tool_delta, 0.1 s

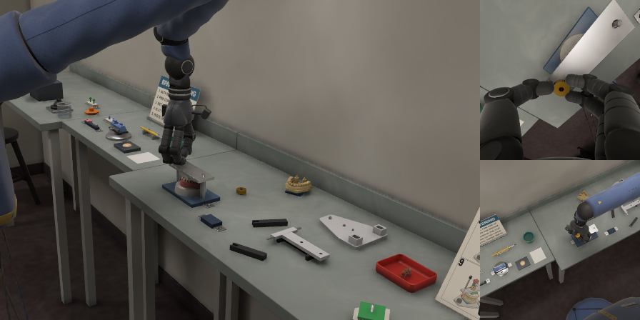R -145 516 1406, 0 100 0, -31 0 -95, 17, tips 0 -21 157, 15 17 159, -15 20 159. Camera 1413, 1 34 94, 100 -4 0

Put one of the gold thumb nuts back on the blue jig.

R500500500500501548485t500505498i500495498m500495498
